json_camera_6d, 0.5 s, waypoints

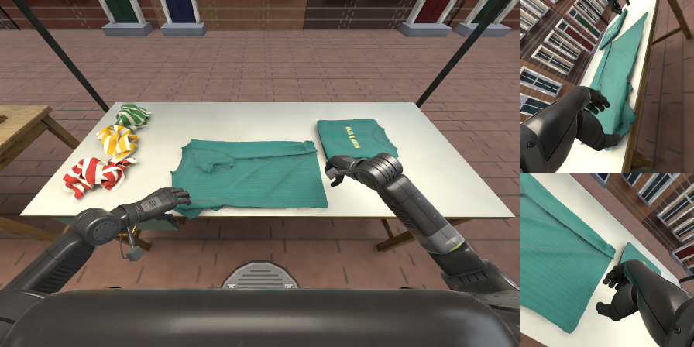R 260 15 638, -1 54 84, -8 -84 54, 38, tips 15 20 125, 21 73 125, 4 73 125, -12 74 121, -27 76 109. L -282 122 598, 1 30 95, -74 64 -20, 55, tips 15 -12 124, 21 -82 125, 4 -82 125, -13 -82 121, -28 -84 109. Base. Head 0 54. Camera 1434, 0 -58 -81
{"right": {"position": [0.260, 0.015, 0.638], "rotation": [-0.997, 0.064, -0.052, -0.082, -0.838, 0.540], "gripper": 0.038, "thumb": [0.015, 0.020, 0.125], "index": [0.021, 0.073, 0.125], "middle": [0.004, 0.073, 0.125], "ring": [-0.012, 0.074, 0.121], "little": [-0.027, 0.076, 0.109]}, "left": {"position": [-0.282, 0.122, 0.598], "rotation": [0.670, 0.705, -0.230, -0.742, 0.641, -0.196], "gripper": 0.055, "thumb": [0.015, -0.012, 0.124], "index": [0.021, -0.082, 0.125], "middle": [0.004, -0.082, 0.125], "ring": [-0.013, -0.082, 0.121], "little": [-0.028, -0.084, 0.109]}, "base": [0.000, 0.000, 0.000], "head": [0.001, 0.942]}

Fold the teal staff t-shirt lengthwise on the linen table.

{"right": {"position": [0.244, 0.095, 0.649], "rotation": [-1.000, -0.001, -0.003, -0.001, -0.813, 0.583], "gripper": 0.037, "thumb": [0.015, 0.020, 0.124], "index": [0.021, 0.073, 0.125], "middle": [0.004, 0.073, 0.125], "ring": [-0.012, 0.074, 0.121], "little": [-0.027, 0.076, 0.109]}, "left": {"position": [-0.260, 0.134, 0.622], "rotation": [0.172, 0.957, -0.233, -0.985, 0.168, -0.038], "gripper": 0.055, "thumb": [0.015, -0.012, 0.124], "index": [0.021, -0.082, 0.125], "middle": [0.004, -0.082, 0.125], "ring": [-0.013, -0.082, 0.122], "little": [-0.028, -0.084, 0.109]}, "base": [0.000, 0.000, 0.000], "head": [-0.001, 0.941]}
